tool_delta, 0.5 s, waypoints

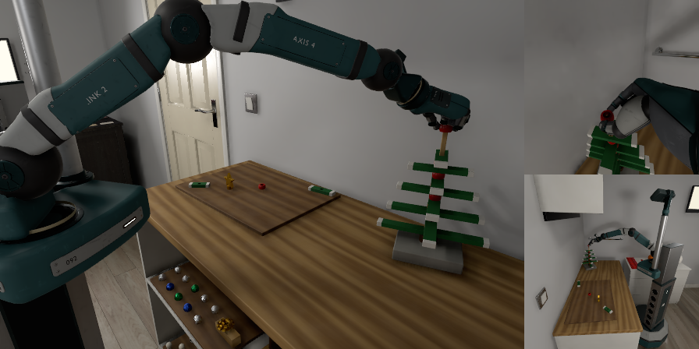R 400 174 730, 39 67 63, 85 1 -53, 11, tips 15 29 124, 15 65 125, 7 45 63. Base. Camera 1322, -1 35 94, 100 4 0

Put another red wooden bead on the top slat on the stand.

R464500532499501499489t502514496i502486496m500500500 B500500500
